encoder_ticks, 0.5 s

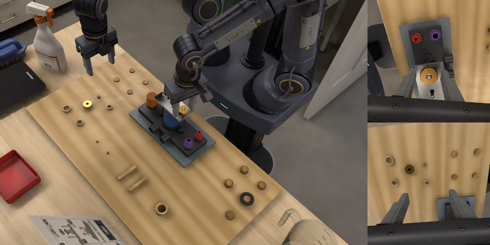R joints 20 26 37 93 -36 74 -63, 471 -217 187, 0 0 -100, -100 0 0, 69. L joints -62 29 -39 108 -1 58 -78, 378 56 164, 0 0 -100, 97 -23 0, 42. Torso joints 536. Base. Camera 873 507 1014, -44 -39 -81, -73 68 6
2277,2345,2464,3107,1637,2892,1329,69,1347,2376,1605,3275,2040,2704,1160,42,536,0,0,2048

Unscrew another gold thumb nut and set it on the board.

2277,2345,2464,3107,1637,2892,1329,69,1495,2339,1799,3272,1937,2715,497,42,536,0,0,2048
